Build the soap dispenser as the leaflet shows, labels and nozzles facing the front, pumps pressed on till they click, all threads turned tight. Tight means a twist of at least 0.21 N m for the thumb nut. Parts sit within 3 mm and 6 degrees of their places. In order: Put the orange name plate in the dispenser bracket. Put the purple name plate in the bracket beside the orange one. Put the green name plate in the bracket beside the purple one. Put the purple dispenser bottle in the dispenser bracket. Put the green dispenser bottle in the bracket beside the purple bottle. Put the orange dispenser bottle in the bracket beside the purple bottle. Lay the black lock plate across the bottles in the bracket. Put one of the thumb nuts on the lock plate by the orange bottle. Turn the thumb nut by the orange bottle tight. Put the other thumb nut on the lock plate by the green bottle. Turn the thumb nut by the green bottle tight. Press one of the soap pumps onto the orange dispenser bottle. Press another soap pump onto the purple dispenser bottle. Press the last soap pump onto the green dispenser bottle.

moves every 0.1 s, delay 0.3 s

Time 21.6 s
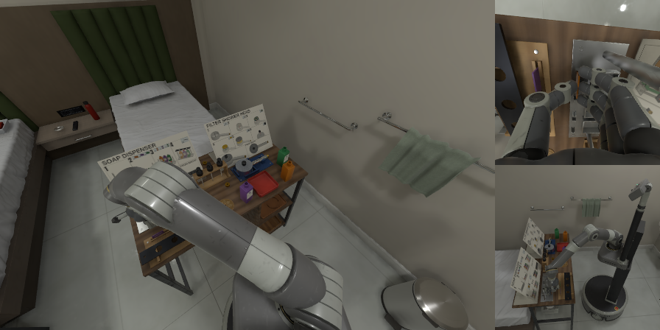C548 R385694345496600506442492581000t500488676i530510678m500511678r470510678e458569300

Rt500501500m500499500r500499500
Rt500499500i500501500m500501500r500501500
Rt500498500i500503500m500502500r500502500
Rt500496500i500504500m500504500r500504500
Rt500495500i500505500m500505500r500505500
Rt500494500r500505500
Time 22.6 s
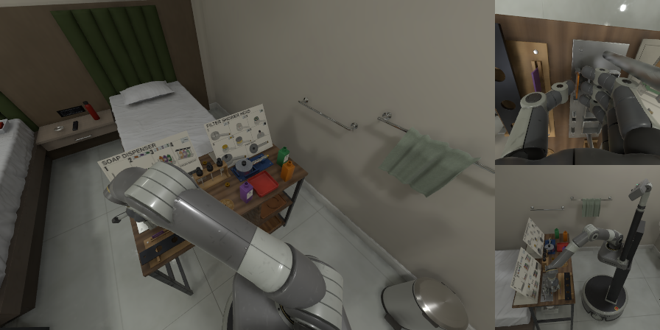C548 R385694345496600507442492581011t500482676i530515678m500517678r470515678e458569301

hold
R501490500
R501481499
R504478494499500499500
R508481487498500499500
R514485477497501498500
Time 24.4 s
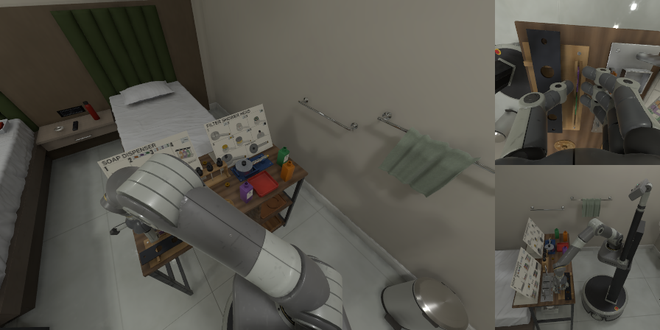C548 R395689329500600501443499582013t500481676i530517678m500517678r470517678e464558295

R501510501
R500505501
hold
hold
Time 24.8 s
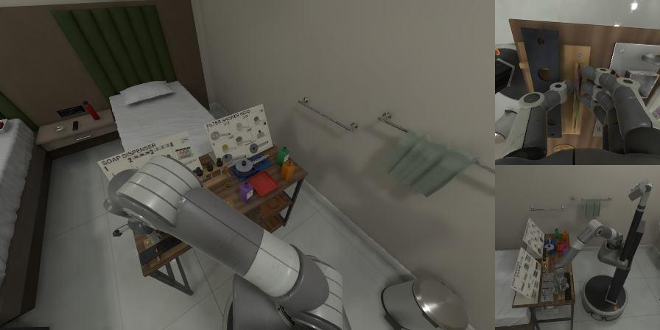C548 R395693329500600500443500582013t500481676i530517678m500517678r470517678e463560295

Rt500505500i500497500m500496500r500497500
Rt500506500i500496500m500495500r500496500
Rm500495500r500496500
Rt500506500i500496500m500495500r500496500
Rt500506500i500496500m500495500r500496500
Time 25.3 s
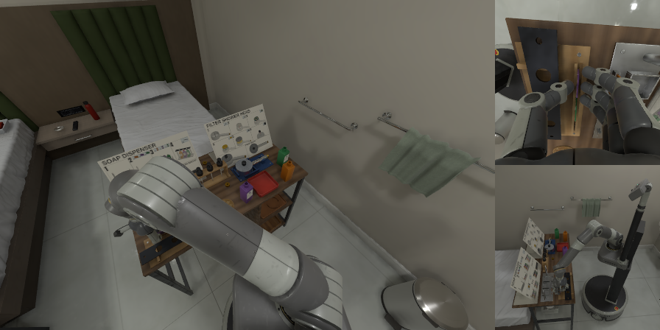C548 R395694330500600501443499582010t500482676i530516678m500515678r470516678e462560296

Ri500496500m500495500r500496500
Rt500500499i500496500m500500499r500495500
Rt500503499i500500499m500497499r500500499
Rt500506497i500500499r500500499
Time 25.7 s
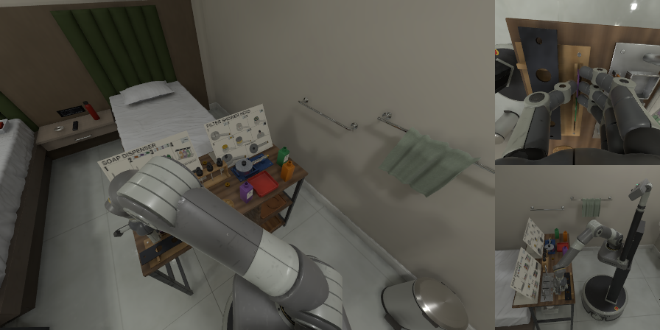C548 R395694330500600501443499582000t500488677i530511678m500511679r470511678e462560296

Rr500501500
Rt500505498i500499500m500496499
Rr500499500
hold
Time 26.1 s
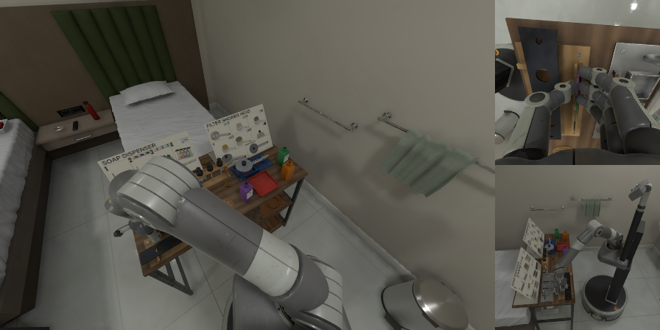C548 R395694330500600501443499582000t500488676i530511678m500511679r470510677e462560296

hold
R500490500
R501480503
R503476512501499500500
R504478524502499501500
R505484537503499502500
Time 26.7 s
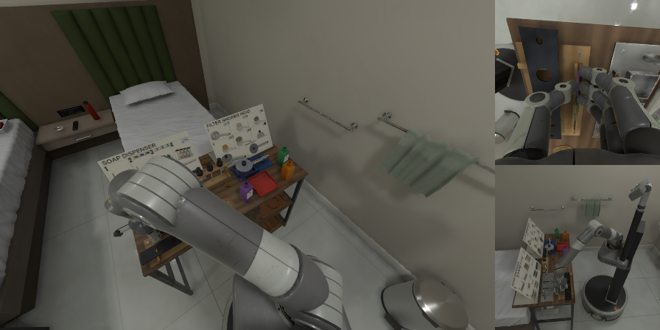C548 R395693330500600500443500582000t500489676i530511678m500511679r470510678e463560295

R508491545503499502500
R508501542503499501500
R505509533503500501500
R503514519502500501500
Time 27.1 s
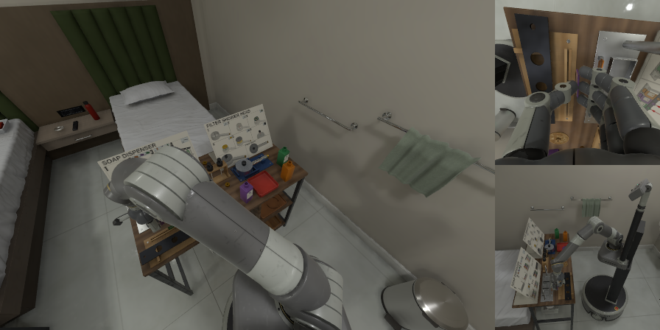C548 R397683340498600504442496581000t500489676i530511678m500511679r470510678e467556298

R501514509
R501509502
R500503500
hold
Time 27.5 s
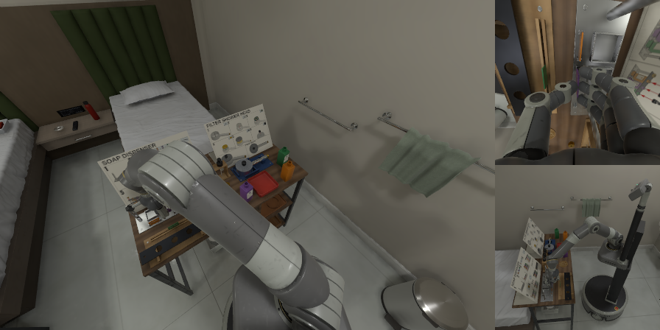C548 R399687355497600507441492580000t500489676i530511678m500511679r470510678e467560305

hold
R501501500501502502500
R502502500502504504500
R502501500502503503500
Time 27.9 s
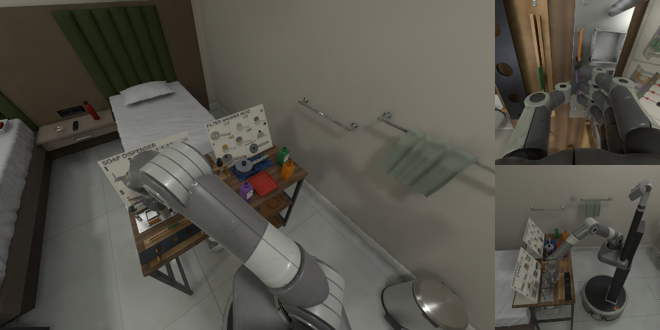C548 R399689355496600507441492580000t500489676i530511678m500511679r470510678e466560305

hold
hold
hold
R501500500
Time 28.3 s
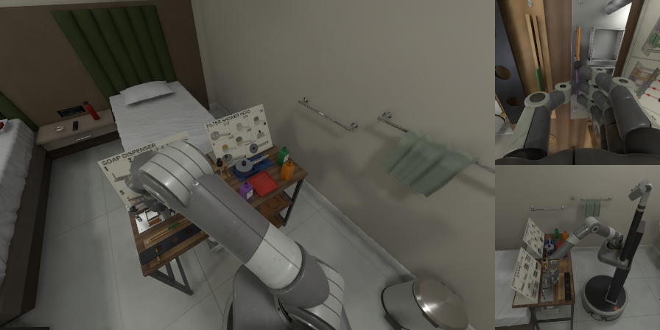C548 R399689355493599510445488582000t500489676i530511678m500511679r470510678e467559304

R501501500
R500502500
R500502500
R500502500
R500503500
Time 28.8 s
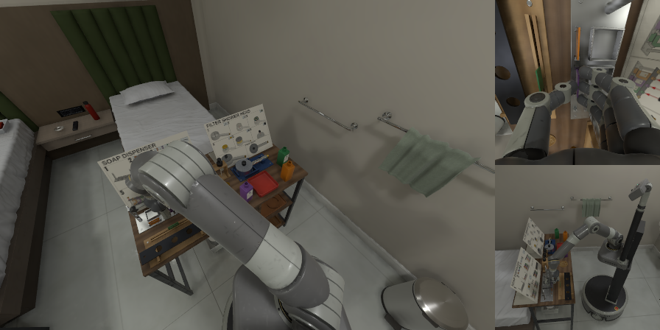C548 R400690355493599510445488582000t500489676i530511678m500511679r470510678e467559304

R500504500
R500505500
R500505500
R501505500
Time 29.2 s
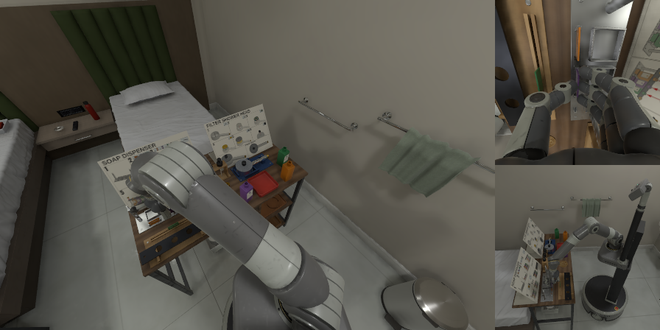C548 R399691355493599510445488582000t500489676i530511678m500511679r470510678e467560304

R501504500
R500504500
R500503500
R500502500
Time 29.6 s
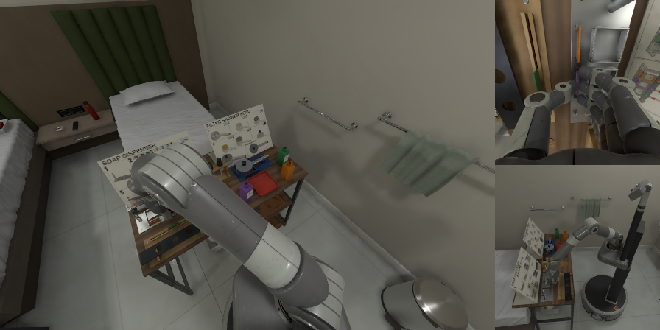C548 R400693355493599510445488582000t500489676i530511678m500511679r470510678e466561305

hold
hold
Rt500502500m500498499
Rt500499500i500499500m500499500r500499500
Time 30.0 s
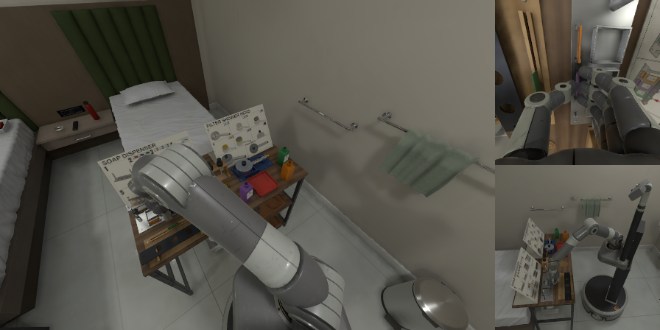C548 R399694355493599510445488582000t500489676i530511678m500511679r470510678e466561305

Rt500498500i500502500m500502500r500502500
Rt500497500i500503500m500503500r500503500
Rt500496500i500505500m500504500r500505500
Rt500494500i500506500m500506500r500506500
Ri500504500m500504499r500504500
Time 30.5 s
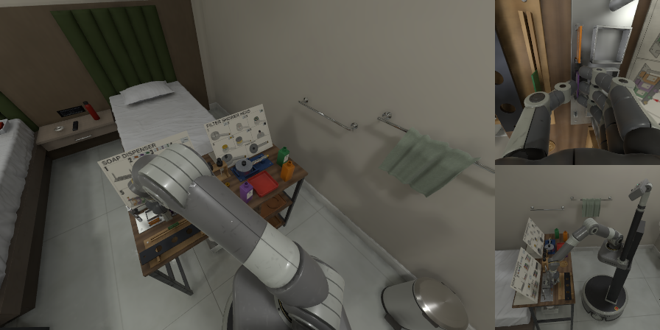C548 R399694355493599510445488582001t500488676i530511678m500512679r470510678e466561305

Ri500502500m500502499
hold
hold
hold
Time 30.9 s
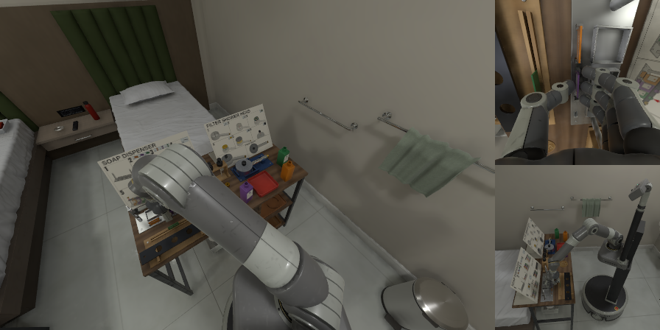C548 R400695355493599510445488582011t500483676i530517678m500517679r470516678e466561305

hold
hold
R500490500
R501481499
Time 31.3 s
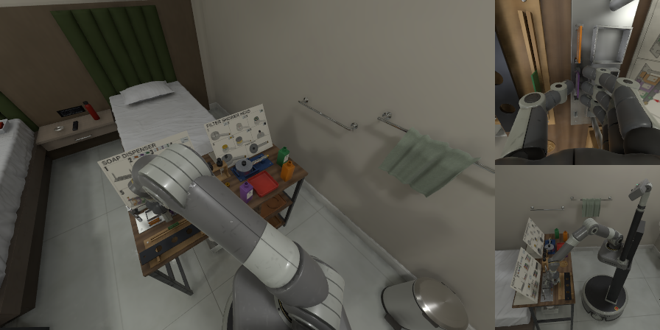C548 R399695355493599510445488582013t500481676i530517678m500517678r470517678e466561305

R504478494499500499500
R509481488497500498500e507487490
R514485479496499497500e508485489
R519490471495499496500
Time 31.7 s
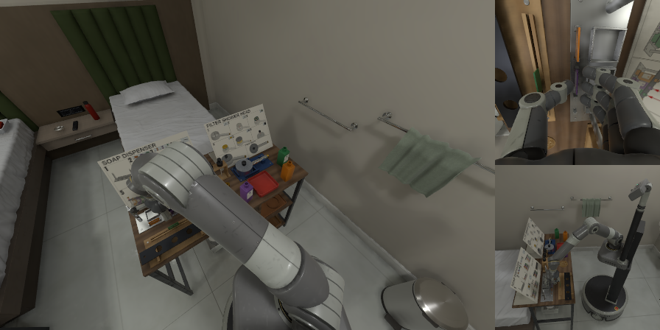C548 R400690355493599510445488582013t500481676i530517678m500517678r470517678e467559304

R518498472495499496500
R515507478496499496500
R508513487
R503514495
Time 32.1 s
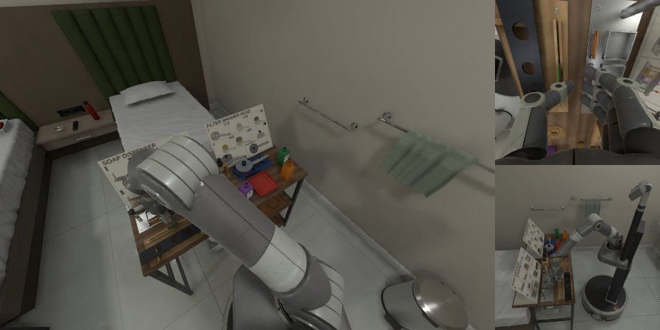C548 R406684346496600504444494582013t500481676i530517678m500517678r470517678e471552300

R501509499499500500500
hold
hold
hold
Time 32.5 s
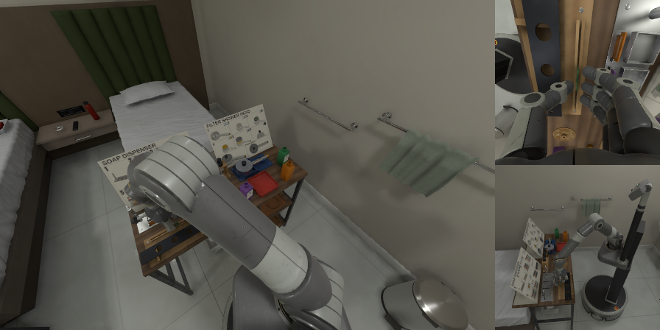C548 R410688340500600501443499582013t500481676i530517678m500517678r470517678e471552299

R500506500
R501511501
R501512501
R500510500
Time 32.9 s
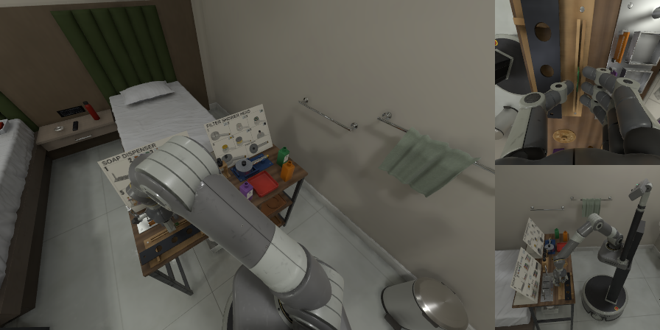C548 R410689340500600500443500582013t500481676i530517678m500517678r470517678e470553300

R500506500
hold
hold
Rt500505499i500496500m500496500r500496500
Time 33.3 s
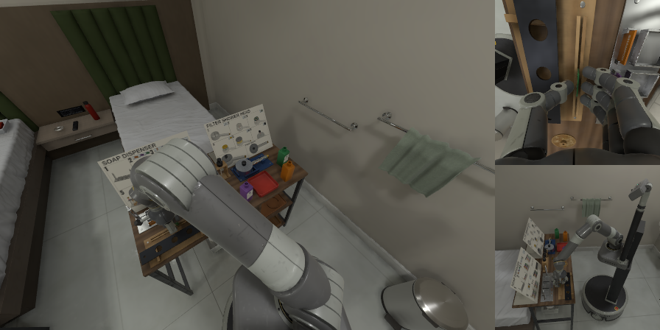C548 R410694340500600500443500582013t500481676i530517678m500517678r470517678e469555301

Rt500506499i500495500m500495500r500495500
Rm500495500r500495500
Rt500505500i500495500m500495500r500495500
Rt500504500i500495500m500495500r500495500
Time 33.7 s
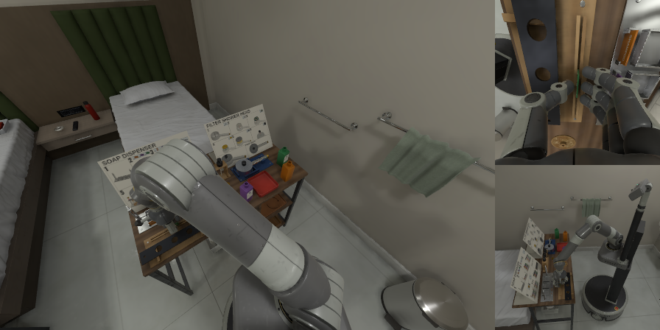C548 R410694340500600500443500582010t500483676i530515678m500516678r470515678e469556301

Rt500504500i500495500m500495500r500495500
Rt500501499i500500499m500499499r500500499
Rt500503498i500500499m500499498r500500499
hold
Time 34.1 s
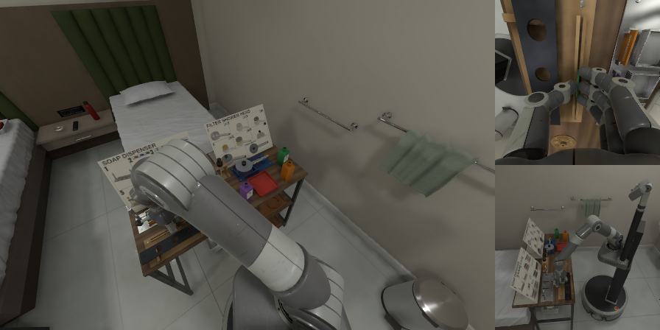C548 R410694340500600500443500582000t500487676i530510678m500511679r470510678e469556301

Rt500504499i500498500m500497499r500498500
hold
hold
hold
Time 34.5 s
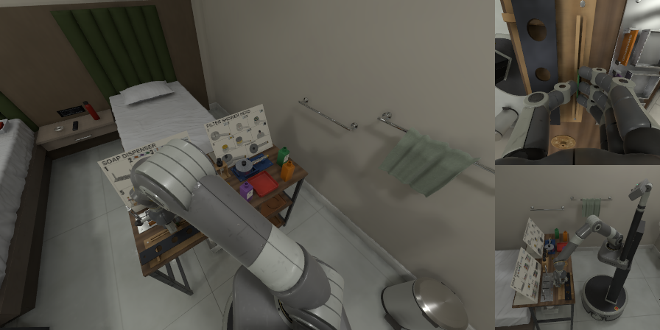C548 R410694340500600500443500582000t500488675i530510678m500511678r470510678e469556301

R500490500
R501480503
R503476512501500501500
R504478524502500501500
R505484537503500502500
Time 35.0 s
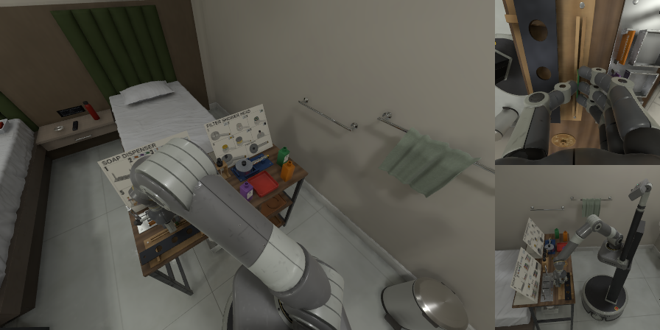C548 R410690340500600500443499582000t500488676i530510678m500511678r470509678e471553300

R506491544504500503500
R507501541504499502500
R505509533503499502500
R503514519
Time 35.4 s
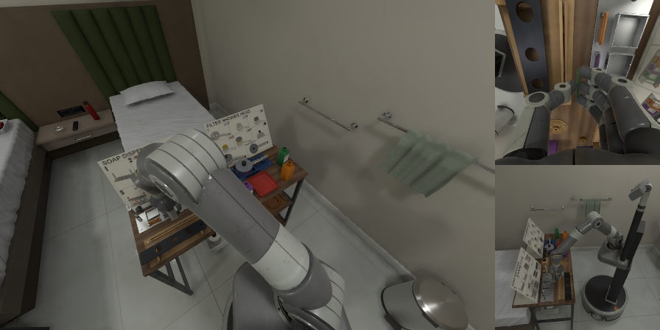C548 R412683353497600504443495582000t500488676i530510678m500511678r470509678e474551302

R501515508
R500509501501500500500
R500503500
hold
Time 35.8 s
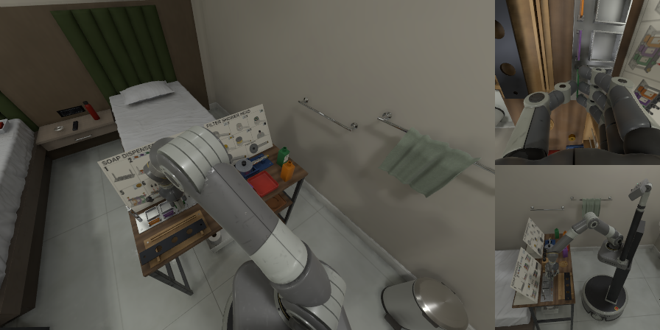C548 R413687365495600507442491581000t500488676i530510678m500511678r470509678e474555309

hold
hold
R501501500499501500500
R501502501497502499500
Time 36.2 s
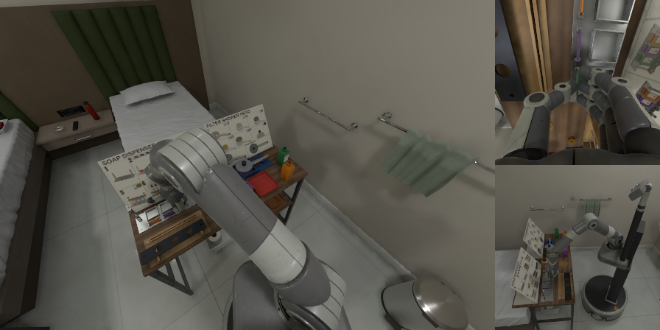C548 R413689365495600508442491581000t500488676i530510678m500511678r470509678e473556310

R501502502
R500502501
R500502500
R500503500
R500505500
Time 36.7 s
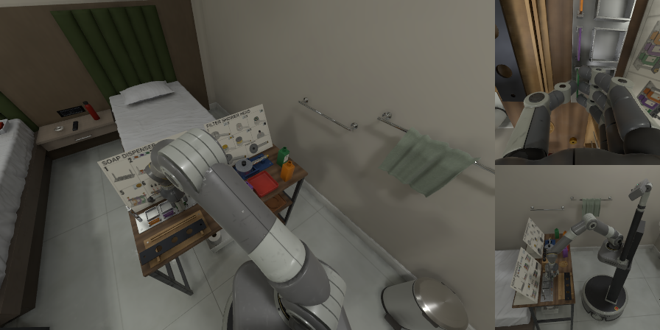C548 R414690365496600505443493582000t500488676i530510678m500511678r470509678e473557311

R501505500
R501505500
R500505500
R500505500
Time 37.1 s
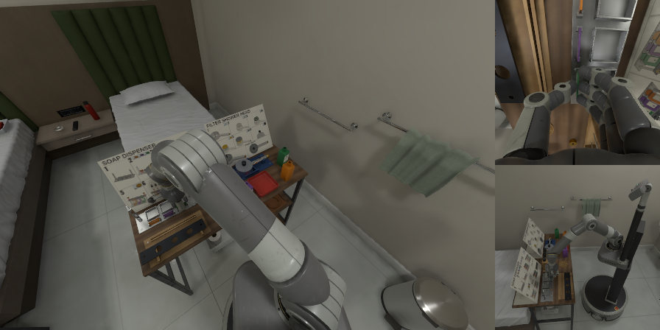C548 R414691365496600505443493582000t500488676i530510678m500511678r470509678e473558311

R500504500
hold
hold
hold
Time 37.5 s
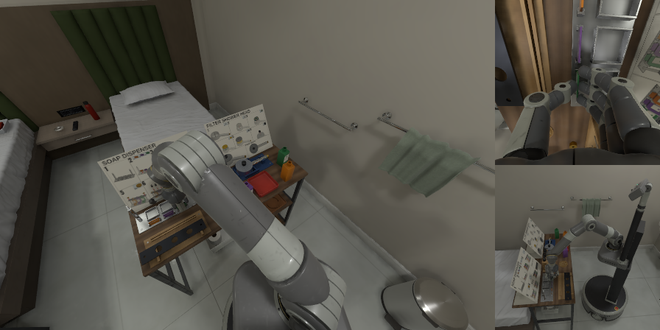C548 R414694365496600505443493582000t500488676i530510678m500511678r470509678e472559312

Rt500502500m500499500r500499500
Rt500501500i500499500m500499500r500499500
Rt500498500i500502500m500501500r500502500
Rt500497500i500503500m500503500r500503500
Rt500496500i500505500m500504500r500505500
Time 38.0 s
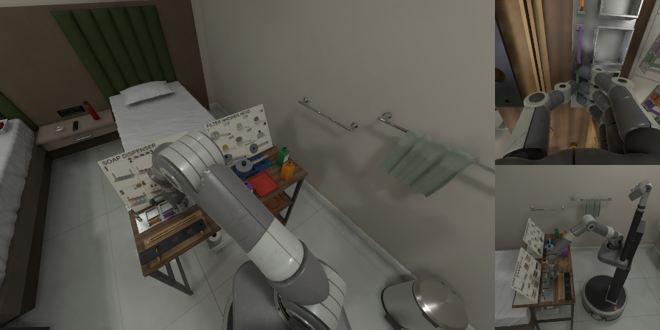C548 R414694365496600505443493582000t500488676i530510678m500511678r470509678e472560312

Rt500494500i500506500m500506500r500507500
Rm500504500
Rr500503500
hold
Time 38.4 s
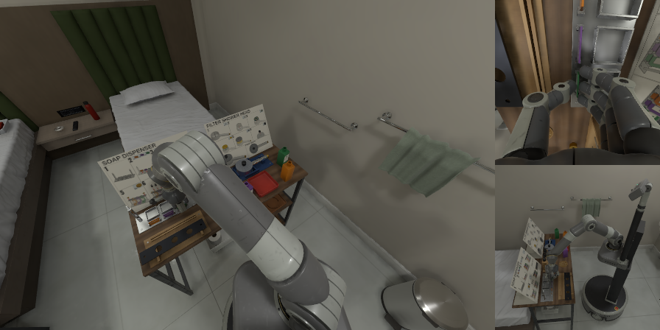C548 R414694365496600505443493582005t500485676i530513678m500514679r470512679e472560312

hold
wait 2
R500488500
R500475500
R500462500
